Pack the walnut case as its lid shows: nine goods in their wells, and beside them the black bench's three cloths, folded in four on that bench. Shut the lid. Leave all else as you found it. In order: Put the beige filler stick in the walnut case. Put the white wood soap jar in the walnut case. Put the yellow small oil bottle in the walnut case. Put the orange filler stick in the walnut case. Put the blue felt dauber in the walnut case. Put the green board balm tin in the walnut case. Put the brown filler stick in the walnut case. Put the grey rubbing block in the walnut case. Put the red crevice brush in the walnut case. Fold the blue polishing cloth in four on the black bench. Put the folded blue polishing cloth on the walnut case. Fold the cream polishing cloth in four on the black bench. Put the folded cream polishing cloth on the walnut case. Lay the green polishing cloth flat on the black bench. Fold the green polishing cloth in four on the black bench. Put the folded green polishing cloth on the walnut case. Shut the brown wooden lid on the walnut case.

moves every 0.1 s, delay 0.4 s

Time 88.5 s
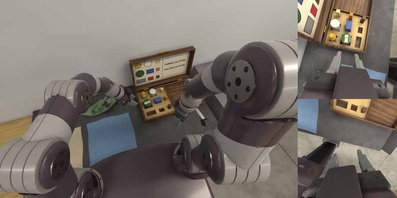C557 R536648316500600500571500570061e538533277 L473676357545587517536499407043e446575300 E486557

L445501501496499510500
L444502501497499510500
L443503501497499510500
L444502502497499510500
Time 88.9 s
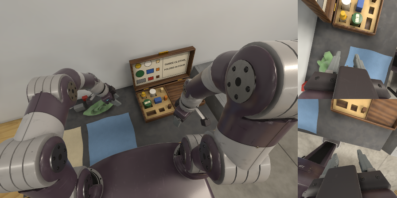C557 R536648316500600500571500570061e538533277 L452676357535593513537499407043e439573301 E486557

L444502501496499510500
L444502501496499510503
L445503501497499510500
L447504502497499510500
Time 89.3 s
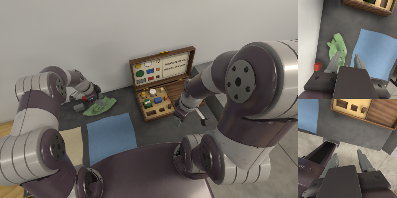C557 R536648316500600500571500570061e538533277 L426677358521597508538499407046e428576304 E486557

Re500500499 L454509502498499509500e483514509
L463515502498499507500e485517509
L475522502499499505500e488522509
L485527502e491524508
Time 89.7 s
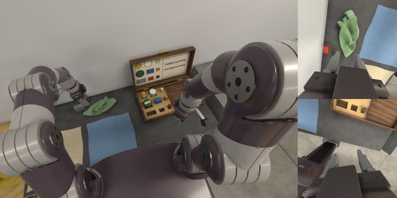C557 R536648316500600500571500570061e538533277 L405678358510599503539499408049e422579306 E486557

Re500499503 L492525502501500502504
L496518501
L498510501
L500503499500500500497
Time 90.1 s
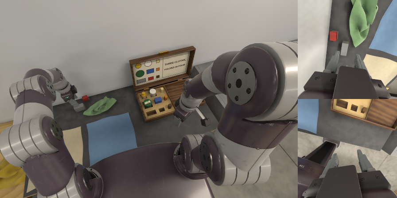C557 R536648316500600500571500570061e539533276 L390685360501600499540499408049e415587310 E486557

L500499499
hold
hold
hold
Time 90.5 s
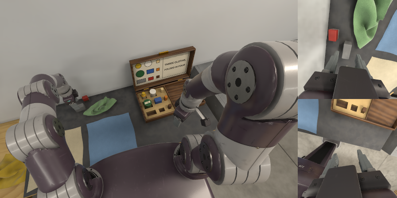C557 R536648316500600500571500570061e539533277 L387694360500600500540500408053e414594312 E486557

L500505500500500500495
L500511500
L499514500500500500497
L500515500
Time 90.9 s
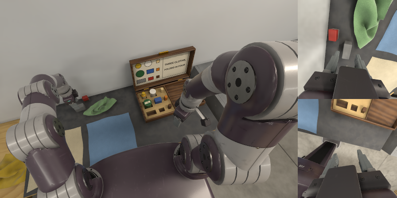C557 R536648316500600500571500570061e539533277 L387694361500600500540500408050e413594312 E486557

L500514500
L500511499
L500505499
hold
